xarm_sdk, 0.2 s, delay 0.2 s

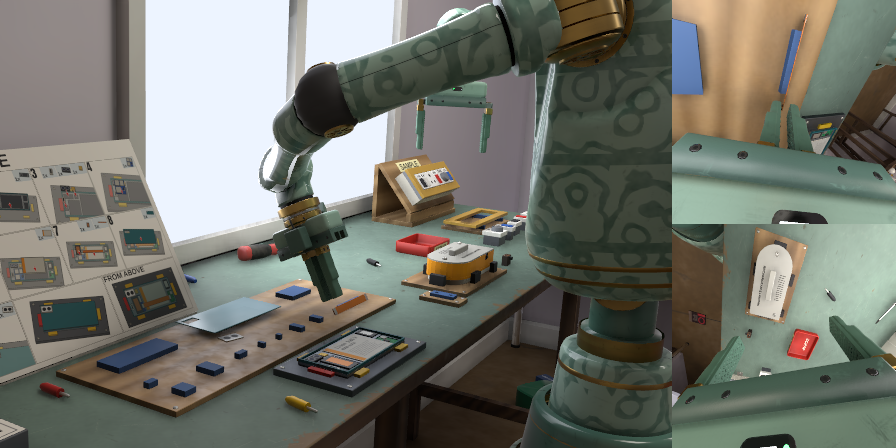R 384 -198 257, 0 0 -100, 88 48 0, 110. L 420 174 42, -46 -1 -89, -89 0 46, 10. Camera -214 1259 415, 49 -85 -20, -86 -51 5
right.set_servo_cartesian([384.0, -198.5, 256.7, 179.8, -0.2, 118.8])
right.set_gripper_position(850)
left.set_servo_cartesian([419.7, 174.3, 41.6, 152.9, -0.3, -89.9])
left.set_gripper_position(77)

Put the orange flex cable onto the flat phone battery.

right.set_servo_cartesian([383.9, -198.5, 256.6, 179.8, -0.2, 118.7])
left.set_servo_cartesian([415.6, 174.9, 31.4, 153.1, -0.3, -89.8])
